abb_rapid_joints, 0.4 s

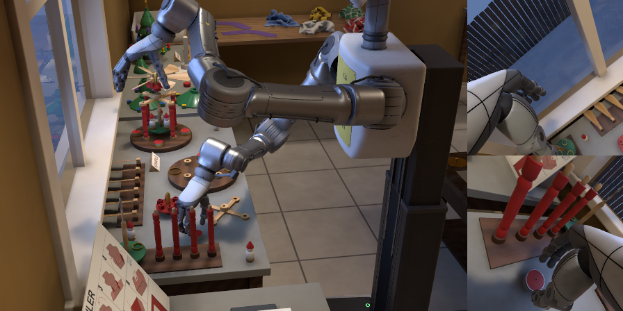R joints 30 17 -53 105 22 -71 22, 556 43 43, 0 0 -100, 70 72 0, 47, tips 13 19 134, 26 82 135, 6 82 135, -11 44 71. L joints 93 39 -59 103 65 -98 79, 675 12 489, 0 0 -100, -100 0 0, 104, tips 9 10 133, 25 -112 135, 6 -113 135, -11 -113 131. Torso joints 775. Base. Camera 468 1440 1015, -2 -89 -47, -100 3 -2
T_ROB_R: MoveAbsJ [30.2,17.4,-53.2,105.3,21.8,-71.0,22.3], vmax, fine, tool0;
T_ROB_R: g_MoveTo 46.7;
T_ROB_R: Set_thumb [13.5,19.3,133.7];
T_ROB_R: Set_index [25.9,82.2,135.4];
T_ROB_R: Set_middle [6.5,82.2,135.1];
T_ROB_R: Set_ring [-10.8,43.5,71.1];
T_ROB_L: MoveAbsJ [93.3,38.8,-59.1,103.0,65.4,-98.1,78.7], vmax, fine, tool0;
T_ROB_L: g_MoveTo 103.7;
T_ROB_L: Set_thumb [8.8,9.9,133.1];
T_ROB_L: Set_index [24.9,-112.4,134.9];
T_ROB_L: Set_middle [6.5,-112.6,135.3];
T_ROB_L: Set_ring [-11.3,-113.2,131.3];
Set_torso [775.4];
Set_base [0.0,0.0,0.0];

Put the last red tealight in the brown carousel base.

T_ROB_R: MoveAbsJ [29.4,17.4,-53.6,104.1,21.2,-69.4,21.8], vmax, fine, tool0;
T_ROB_R: g_MoveTo 46.8;
T_ROB_R: Set_thumb [13.2,18.6,133.4];
T_ROB_R: Set_index [25.8,81.3,135.4];
T_ROB_R: Set_middle [6.4,81.4,135.1];
T_ROB_R: Set_ring [-10.7,43.5,71.2];
